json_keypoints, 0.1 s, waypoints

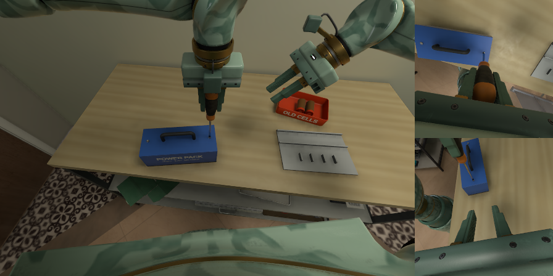R 455 -212 228, 0 66 -76, 100 0 0, 30. L 418 -40 234, 0 0 -100, -9 -100 0, 28. Base. Camera 143 -7 521, 54 -5 -84, -9 -100 0
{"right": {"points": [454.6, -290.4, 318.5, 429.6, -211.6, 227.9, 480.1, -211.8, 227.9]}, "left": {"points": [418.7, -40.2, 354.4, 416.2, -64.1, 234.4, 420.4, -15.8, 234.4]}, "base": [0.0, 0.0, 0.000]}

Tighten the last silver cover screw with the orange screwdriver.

{"right": {"points": [454.5, -289.9, 318.8, 428.9, -211.1, 228.4, 479.4, -211.0, 228.3]}, "left": {"points": [417.8, -39.6, 354.3, 416.8, -49.4, 234.3, 418.6, -29.4, 234.3]}}
